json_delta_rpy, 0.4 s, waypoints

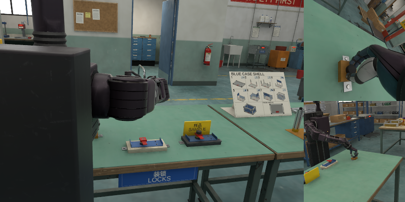R 549 55 30, 1 1 -100, 32 95 1, 21, tips 13 22 104, 20 55 106, 5 55 105, -9 34 55, -18 33 50. Base. Camera -447 -227 504, 95 1 -30, 3 -100 5

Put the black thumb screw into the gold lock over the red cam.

{"arm": {"position": {"x": 0.3, "y": 0.7, "z": 14.6}, "grip": 0.04, "thumb": {"thumb_x": 1.0, "thumb_y": 18.3, "thumb_z": -5.1}, "index": {"index_x": -1.1, "index_y": -8.9, "index_z": -3.0}, "middle": {"middle_x": -0.4, "middle_y": -8.6, "middle_z": -3.4}, "ring": {"ring_x": 0.0, "ring_y": 0.0, "ring_z": -3.0}, "little": {"little_x": 1.3, "little_y": 0.0, "little_z": -2.4}}}
